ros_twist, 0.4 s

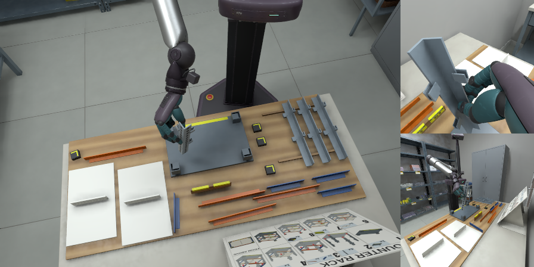R 629 -166 227, 43 40 -81, 68 -74 0, 0, tips 16 38 124, 24 52 126, 7 52 126, -10 42 57, -22 42 52. Base. Camera 1006 -10 992, -46 -11 -88, -14 99 -5

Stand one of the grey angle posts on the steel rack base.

twist: {linear: {x: 0.037, y: -0.079, z: -0.002}, angular: {x: 0.18, y: -0.27, z: -0.64}}
gripper: {position: 0.000}
thumb: {thumb_x: 0.000, thumb_y: 0.000, thumb_z: 0.000}
index: {index_x: 0.000, index_y: 0.000, index_z: 0.000}
middle: {middle_x: 0.000, middle_y: 0.000, middle_z: 0.000}
ring: {ring_x: 0.000, ring_y: 0.000, ring_z: 0.000}
little: {little_x: 0.000, little_y: 0.000, little_z: 0.000}
cmd_vel: {linear: {x: 0.000, y: 0.000}, angular: {z: 0.000}}
